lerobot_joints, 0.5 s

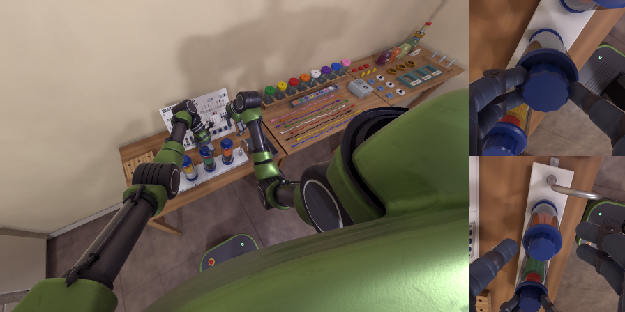R joints 11 14 104 18 -82 155, 593 -287 316, 1 0 -100, -95 -30 -1, 54, tips 0 -36 146, 12 35 146, -12 35 147. L joints -28 50 34 33 -107 57, 590 -120 250, 0 0 -100, -90 -44 0, 36, tips 0 27 145, 12 -26 146, -12 -26 146. Torso joints 840. Base. Camera 96 -33 1009, 45 -23 -87, -45 -89 0
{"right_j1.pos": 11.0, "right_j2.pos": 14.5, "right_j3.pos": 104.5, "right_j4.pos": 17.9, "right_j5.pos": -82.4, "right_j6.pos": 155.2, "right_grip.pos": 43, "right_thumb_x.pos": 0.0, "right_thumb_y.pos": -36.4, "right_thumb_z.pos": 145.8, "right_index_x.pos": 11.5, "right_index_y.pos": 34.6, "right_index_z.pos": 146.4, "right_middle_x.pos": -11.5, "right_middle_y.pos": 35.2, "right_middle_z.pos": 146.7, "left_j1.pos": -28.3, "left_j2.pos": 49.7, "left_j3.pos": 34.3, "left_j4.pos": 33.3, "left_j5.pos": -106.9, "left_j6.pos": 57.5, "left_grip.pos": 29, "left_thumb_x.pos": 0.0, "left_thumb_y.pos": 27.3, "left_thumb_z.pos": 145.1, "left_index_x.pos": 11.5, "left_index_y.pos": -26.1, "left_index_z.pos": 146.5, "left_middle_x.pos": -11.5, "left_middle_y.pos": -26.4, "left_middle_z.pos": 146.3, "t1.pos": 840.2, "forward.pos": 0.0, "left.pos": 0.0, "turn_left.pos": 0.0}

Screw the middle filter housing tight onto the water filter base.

{"right_j1.pos": 11.0, "right_j2.pos": 14.5, "right_j3.pos": 104.4, "right_j4.pos": 17.9, "right_j5.pos": -82.4, "right_j6.pos": 155.2, "right_grip.pos": 43, "right_thumb_x.pos": 0.0, "right_thumb_y.pos": -36.3, "right_thumb_z.pos": 145.9, "right_index_x.pos": 11.5, "right_index_y.pos": 34.9, "right_index_z.pos": 146.4, "right_middle_x.pos": -11.5, "right_middle_y.pos": 35.0, "right_middle_z.pos": 147.1, "left_j1.pos": -27.0, "left_j2.pos": 38.7, "left_j3.pos": 54.6, "left_j4.pos": 40.2, "left_j5.pos": -94.0, "left_j6.pos": 90.1, "left_grip.pos": 33, "left_thumb_x.pos": 0.0, "left_thumb_y.pos": 29.6, "left_thumb_z.pos": 145.3, "left_index_x.pos": 11.5, "left_index_y.pos": -29.5, "left_index_z.pos": 146.6, "left_middle_x.pos": -11.5, "left_middle_y.pos": -28.9, "left_middle_z.pos": 146.3, "t1.pos": 840.2, "forward.pos": -0.1, "left.pos": 0.0, "turn_left.pos": 0.0}
